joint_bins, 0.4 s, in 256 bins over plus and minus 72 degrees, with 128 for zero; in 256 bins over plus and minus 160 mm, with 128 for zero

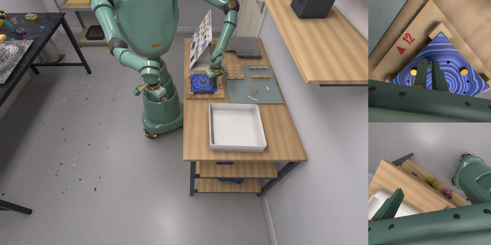R joints 65 3 -32 46 76 -128 -50, 598 -153 1058, 0 0 -100, -89 -45 0, 110. L joints 75 44 -116 87 93 -61 -104, 423 283 874, -1 0 -100, 14 -99 -1, 11. Torso joints 470. Base. Camera 1249 -270 1797, -54 22 -82, 39 92 -2

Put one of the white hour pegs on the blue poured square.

128 128 128 128 128 128 128 255 127 127 128 126 128 129 127 13 128 128 128 128
